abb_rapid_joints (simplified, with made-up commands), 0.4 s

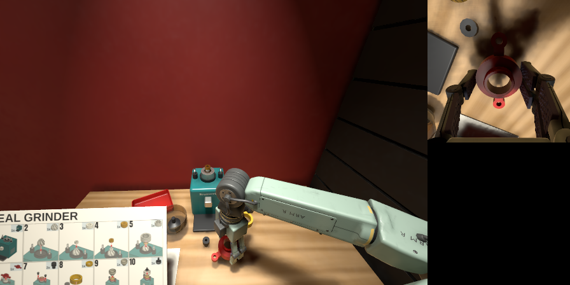R joints 58 103 -81 140 -75 86 122, 520 75 62, 0 0 -100, -63 -78 0, 64. Torso joints 600. Base. Camera 242 30 577, 83 29 -47, 33 -94 0
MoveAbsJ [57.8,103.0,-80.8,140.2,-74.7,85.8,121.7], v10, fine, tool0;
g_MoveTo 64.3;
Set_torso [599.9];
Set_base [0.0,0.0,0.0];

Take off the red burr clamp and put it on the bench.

MoveAbsJ [57.0,101.0,-88.1,141.5,-81.9,82.5,123.0], v150, fine, tool0;
g_MoveTo 56.9;
